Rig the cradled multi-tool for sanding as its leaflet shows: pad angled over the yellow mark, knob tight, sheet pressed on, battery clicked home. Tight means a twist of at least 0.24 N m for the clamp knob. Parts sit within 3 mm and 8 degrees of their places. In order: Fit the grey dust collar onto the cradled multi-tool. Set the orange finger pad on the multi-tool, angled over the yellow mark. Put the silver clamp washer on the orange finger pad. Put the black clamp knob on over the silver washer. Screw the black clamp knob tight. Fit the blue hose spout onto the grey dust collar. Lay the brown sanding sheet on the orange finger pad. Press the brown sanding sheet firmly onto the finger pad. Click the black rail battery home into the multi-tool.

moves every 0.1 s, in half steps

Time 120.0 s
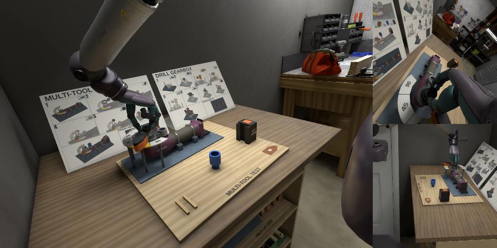C524 R460558384500600500583500555024t515527624i524566625m506566625r490542556l478541551e507463330

R504496500500500500500t500499500i500501500m500501500r500499500e494502494
R504494500500494500500t500497500i500503500m500503500
R504490498500486500500t500495500i500505500m500505500
R502488498500466500500t501494500i500507500m501507500r500499504l500500503
R502488498500442500500t501496500i500505500m501504500l500499503
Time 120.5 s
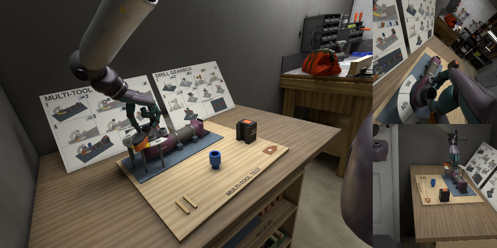C524 R460558384500600500580500560036t514521624i524572625m506572625r490541557l478541552e507461329

R504492500500408500500r500499507l501498506
R504494500500376500500
R504496498500354500500r500500504l500500503e564402493
R504498496500344500500l500500502
R506500494500340500500r500500502
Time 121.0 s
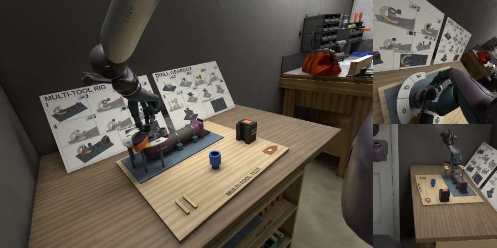C524 R460557385500600501517499599040t515519624i524574625m507573625r490540565l479540558e516445327

R506504492498342500500t500505500i500495500m500496500l500499502
R506506492498360500500e569474541
R506508492500388502500i500495500m500496500e561492547
R504506496500428502500t500504500i500495500m500496500e539502533
R504504498500466502500i500495500m500496500
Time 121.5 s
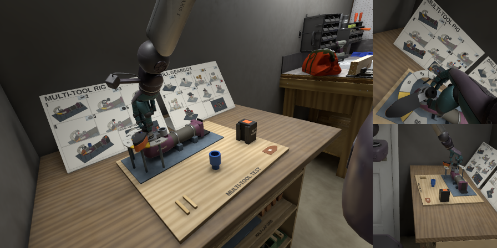C524 R461558384500600500436500577029t515525624i524569626m507569625r490540566l478539560e529439334

R502502498500490502500t500504500i499499499m500501500
R502502498500508500500t500499500i499498499m500501500
R502502496500530500500t500507498i499494498m500496499r500500499l501501499e476502482
R502500500500556500500t501514496i499489498m499491497r500500497l501500497
R502500500500592502500t502520494i499487497m499489497l501500497
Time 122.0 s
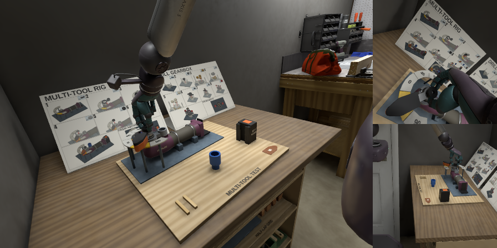C524 R460559384500600500441500581026t514527624i524567625m506568625r490540565l479539559e527439332

R502500500500624502500r500500497
R502500500500648500500i498489497r500500497l501500497
R504500500500658500500t503520494r500500497e422568479
R504500498500662498500t504521494m500492497r500500497l500500498
R504500498500660498500i498491498r500500497l500500498
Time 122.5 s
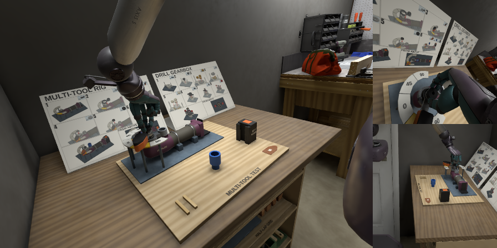C524 R460559384499600500526500597024t514526624i524565625m506566625r491540560l479539555e515447327

R504500496500640498500
R504500496498614500500r499501498l500501498
R504500496498574500500
hold
Rr500501499l500501499
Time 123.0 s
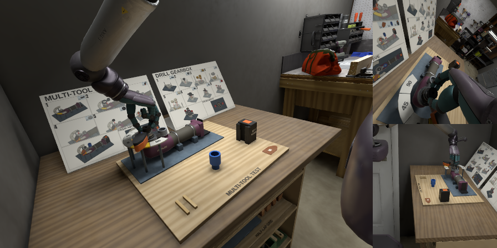C524 R460559384500600500582500557024t514527624i523565626m506566625r490540558l479540552e507463329

hold
R504500498
Ri499490497r500502499l500501499
Rt503516496i499492498m500494498r500501499
R504498498t501505499i499497499m500498499r500499500l500500501
R504496498t500499500i499501500m500501500r500499501l500499501
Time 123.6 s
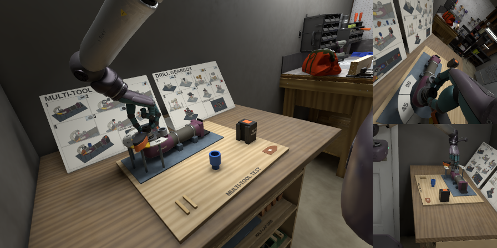C524 R460559384500600500583500555025t515526624i524566626m506567625r490542556l478542551e507463330

R504494498500496500500t500497500i500503500m500503500
R504490498500486500500t500495500i500505500m500505500
R504488500500466500500t500494500i500508500m500506500r500499502l500500502
R502488500502442500500t500496500i500505500m500504500r500499506l501499503e518444484
R504492500500408500500e532420481
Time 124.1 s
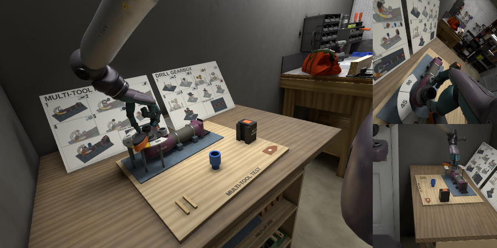C524 R460558384500600500575500566039t515520624i524574626m506574625r490540560l478540554e508459329

R504494500500376500500r500500503l501498503
R504496498500354500500i500499500r500500502l501498503
R504498496500344500500r500500502
R504500494500338500500r500500502l500500502e574430515
R504502492500340500500t500505500i500494500m500496500r500500502l500501502
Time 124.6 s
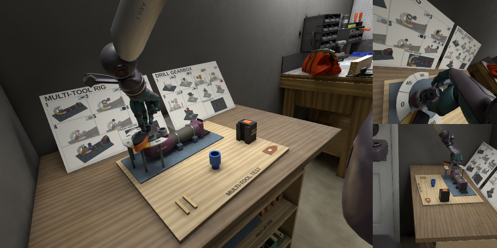C524 R460557385500600500496500600040t515519624i524574626m506574625r490540564l479538558e519442328

R506506492500360500500l500501502
R506508492500388502500t500505500i500494499m500496500
R506508494500430502500t500504500i500494499m500496500
R504504498500466502500t500504500i500499500m500496500
R502502498500492502500t500504500m500496500
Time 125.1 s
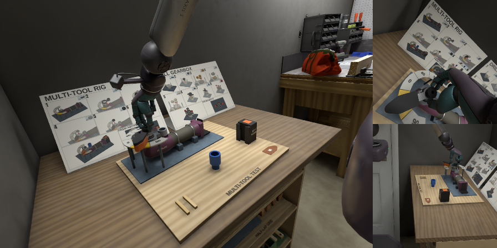C524 R460558384500600501433500574027t515526624i524568626m506568625r490540566l479539560e529439334

R502502498498508500500t500501500i500498500m501500500
R502502498498530500500t501508498i499493498m500496498r500500499l500500499
R502502498498556500500t501515495i499489497m500492497r500500497l500500497
R500502498500592500500t502520493i498488496m499490496l501500497
R500500500502624500500t503519494r500500497l501501497e431528457
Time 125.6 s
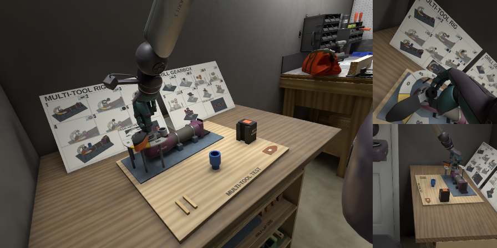C524 R460559384500600500450500587024t514528624i524567625m506567625r490540563l479539557e526439331

R500500500502648500500r500500497l501501497
R502500500502660500500r500500497
R502500498500664500500i499491498m500493498r500500497l500500498
R502500498500662500500e426608501
R502500496500642500500t505521494r500501497l500500498
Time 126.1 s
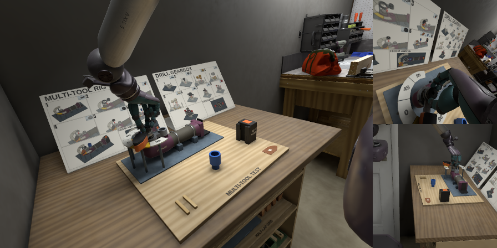C524 R460559384500600500545500590024t512526624i523565625m505566624r491540559l479540553e512451328

R504500496500616500500
R504498496500576500500t507522494l500501499
Rr499501499l500501499
hold
hold
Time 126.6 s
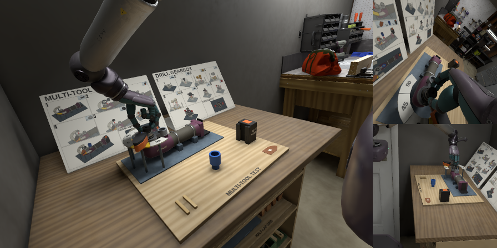C524 R460559384500600500582500557024t515527624i523567625m506566624r490541557l479541551e507463329

Ri499490497r500502499l500501499
hold
Rt503515496i499492498m500494498r500501500
Rt501505499i500497500m500498500r500499500l500499501
R502496500t500499500i500501500m500501500
R502494500500496500500t500497500i500503500m500503500r500499500
R502490500500488500500t500496500i500505500m500505500
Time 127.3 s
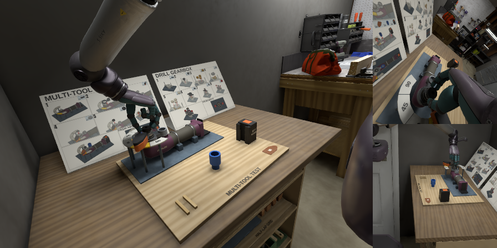C524 R460558384500600500583500556030t515524624i524569625m506568625r490542556l478541551e506463329

R502488498500466500500t500494500i500506500m500506500r500500503l500500502
R504490498500442500500t500496500i500504500r500499504l501499505
R504492498500408500500m501502500r500499507e534420483
R504494498500376500500l500500502e548406485
R504496498500354500500r500500504l500500502
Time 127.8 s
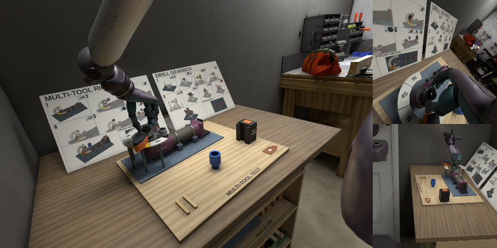C524 R460557385500600501546500589039t515520624i524574625m506573625r490540564l478540556e511452327

R506498496500344500500
R506500494500340500500r500500502e574430515
R506504492500342500500t500505500i500495500m500496500l501499502
R506506490500360500500
R506508492500388500500i500495500m500496500
